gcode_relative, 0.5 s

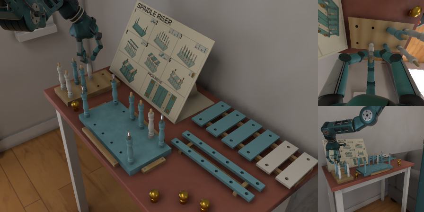R 484 260 116, 1 0 -100, -87 50 -1, 15, tips 0 -16 152, 14 8 153, -13 7 153. Base. Camera -78 -726 763, 54 57 -62, 74 -68 1

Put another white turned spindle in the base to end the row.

G91 G1 X-0.1 Y-0.1 Z14.1 A0.0 B0.0 C0.0 S0.3
M100 (thumb) 0.0 4.8 -3.3
M100 (index) -8.4 -4.8 -6.3
M100 (middle) 10.2 -5.9 -6.6
